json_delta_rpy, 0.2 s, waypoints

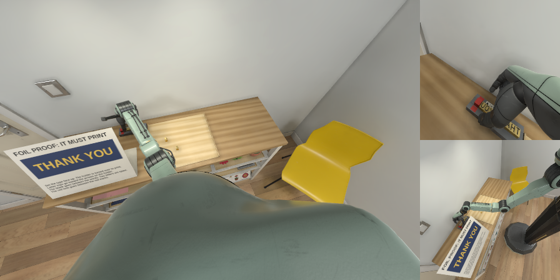R 800 297 76, -3 33 -94, 99 14 2, 42, tips 19 14 149, 19 98 150, 8 53 89, -14 49 80. Base. Camera 94 -23 791, 49 -18 -85, -35 -94 0

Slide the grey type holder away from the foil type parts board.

{"arm": {"position": {"x": -4.1, "y": -40.2, "z": 0.1}, "rotation": {"roll": 5.7, "pitch": 0.3, "yaw": -5.0}, "thumb": {"thumb_x": 0.1, "thumb_y": 0.1, "thumb_z": 0.0}, "index": {"index_x": -0.1, "index_y": -0.1, "index_z": 0.0}, "middle": {"middle_x": 0.0, "middle_y": 0.0, "middle_z": 0.2}, "ring": {"ring_x": 0.0, "ring_y": 0.0, "ring_z": 0.1}}, "base": {"forward": 0.1, "left": 0.0, "turn_left": 0.0}}
